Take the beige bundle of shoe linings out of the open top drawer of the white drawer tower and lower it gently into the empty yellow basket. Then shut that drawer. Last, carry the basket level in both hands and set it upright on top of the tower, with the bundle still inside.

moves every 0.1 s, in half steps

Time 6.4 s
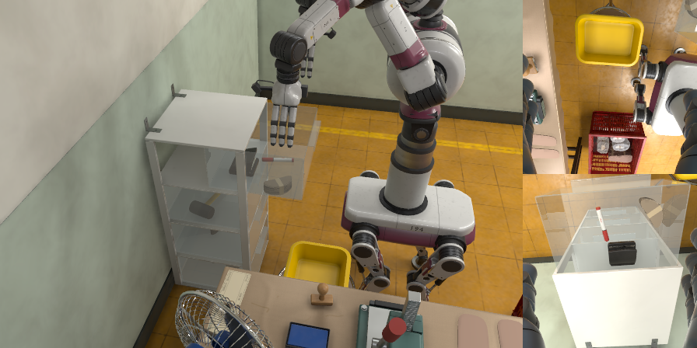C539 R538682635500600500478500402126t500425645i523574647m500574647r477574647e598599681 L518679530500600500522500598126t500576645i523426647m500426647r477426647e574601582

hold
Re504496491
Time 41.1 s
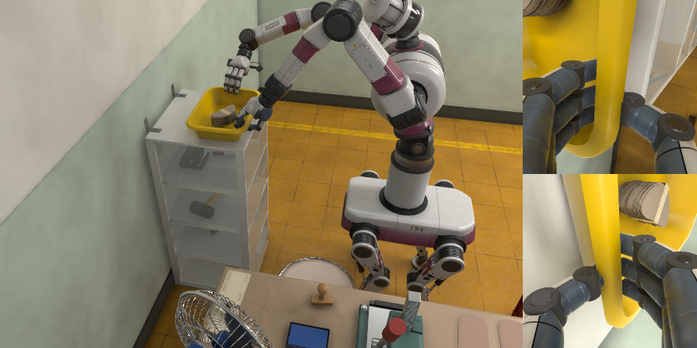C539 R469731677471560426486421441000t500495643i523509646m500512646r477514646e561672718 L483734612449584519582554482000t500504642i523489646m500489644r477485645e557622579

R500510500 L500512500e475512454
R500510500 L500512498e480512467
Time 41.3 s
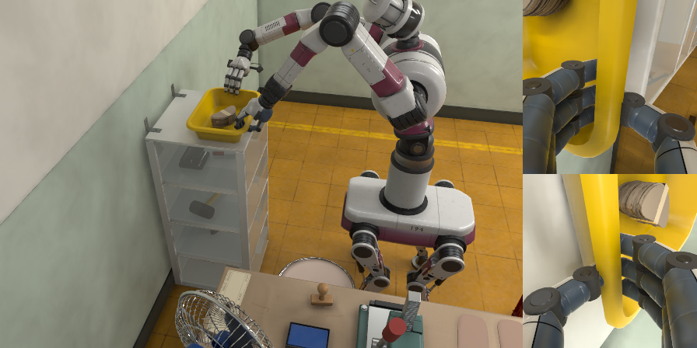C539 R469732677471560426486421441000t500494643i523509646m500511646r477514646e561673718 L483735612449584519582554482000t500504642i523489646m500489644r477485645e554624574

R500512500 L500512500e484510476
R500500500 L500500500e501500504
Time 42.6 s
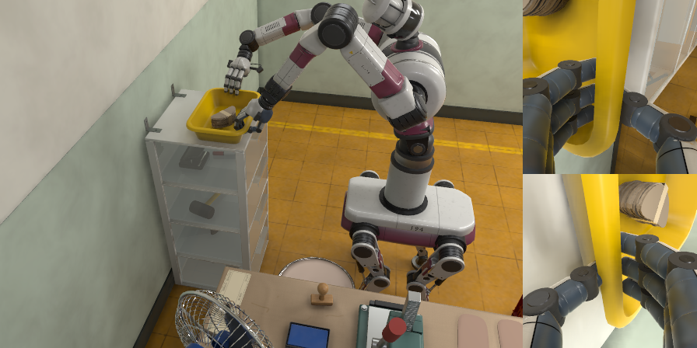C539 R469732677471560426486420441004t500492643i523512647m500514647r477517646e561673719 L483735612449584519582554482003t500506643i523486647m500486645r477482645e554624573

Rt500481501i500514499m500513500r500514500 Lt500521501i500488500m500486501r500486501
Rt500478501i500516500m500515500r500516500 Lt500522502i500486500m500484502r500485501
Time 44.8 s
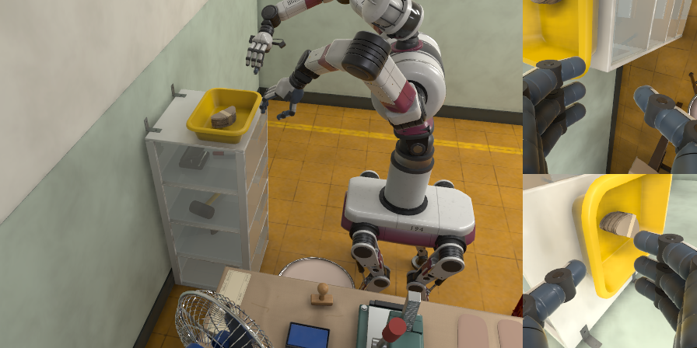C539 R492711689471560425486420441041t500470644i523528646m500529646r477530646e584650736 L509710602449584520582555482042t500531645i523471647m500471647r477471647e566625526

hold
hold
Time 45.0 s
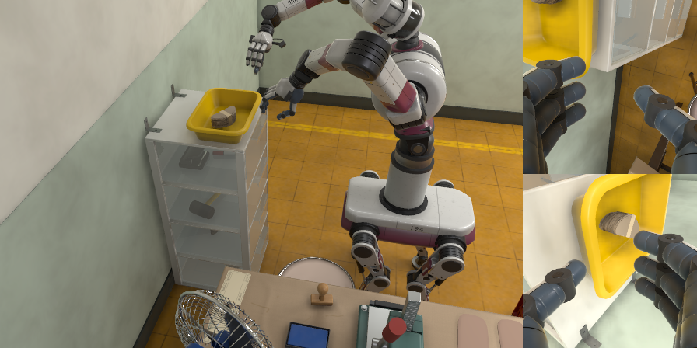C539 R492711688471560425487420441041t500470644i523528646m500529646r477530646e584650736 L509710602449584520582555482042t500531645i523471647m500471647r477471647e566625526

hold
hold
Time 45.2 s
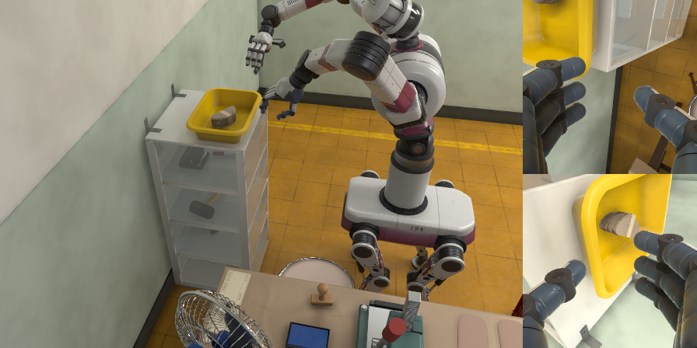C539 R492711689471560425486420441041t500470644i523528646m500529646r477530646e584650736 L509710602449584519582554482042t500531645i523471647m500471647r477471647e566625526

hold
hold
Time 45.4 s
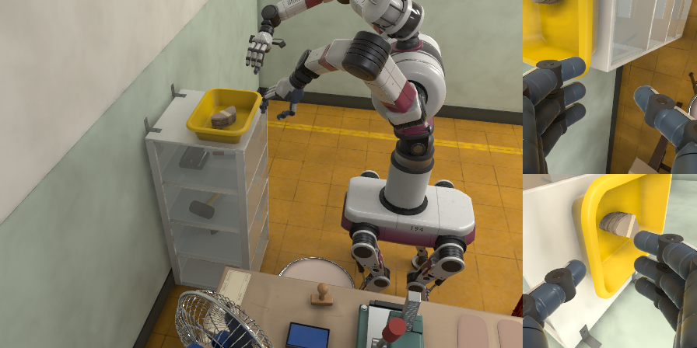C539 R492711689471560425487420441041t500470644i523528646m500529646r477530646e584650736 L509710602449584520582555482042t500531645i523471647m500471647r477471647e566625526

hold
hold
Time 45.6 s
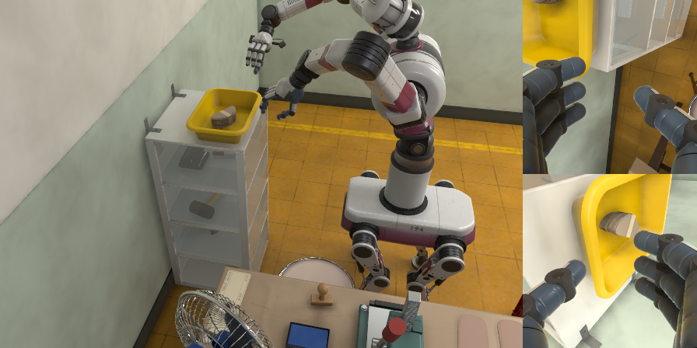C539 R492711689471560425486420441041t500470644i523528646m500529646r477530646e584650736 L509710602449584519582554482042t500531645i523471647m500471647r477471647e566625526

hold
hold
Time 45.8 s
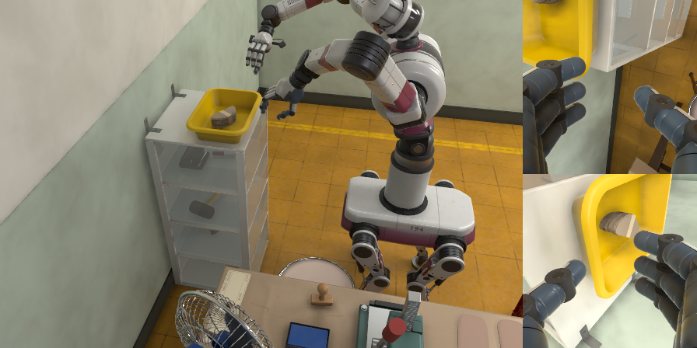C539 R492711689471560425486420441041t500470644i523528646m500529646r477530646e584650736 L509710602449584519582554482042t500531645i523471647m500471647r477471647e566625526

done
